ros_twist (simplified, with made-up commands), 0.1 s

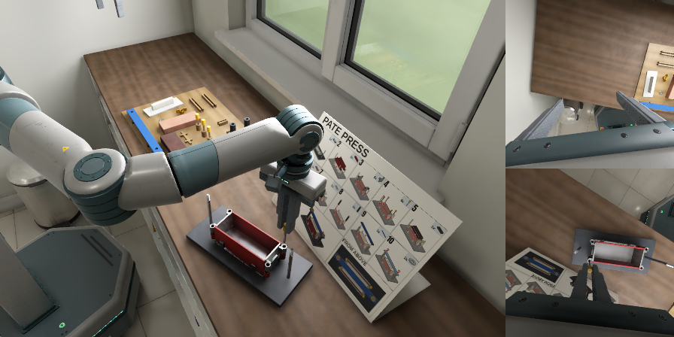R 364 -844 153, -3 0 -100, -2 100 0, 11. L 676 256 292, 0 0 -100, 0 -100 0, 128. Base. Camera -72 -1119 795, 56 48 -68, 65 -76 0

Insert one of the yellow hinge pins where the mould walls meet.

right_twist: {linear: {x: 0.000, y: 0.000, z: -0.020}, angular: {x: 0.00, y: 0.00, z: 0.00}}
right_gripper: {position: 0.000}
left_twist: {linear: {x: 0.000, y: 0.000, z: 0.000}, angular: {x: 0.00, y: 0.00, z: 0.00}}
left_gripper: {position: 0.128}
cmd_vel: {linear: {x: 0.000, y: 0.000}, angular: {z: 0.00}}
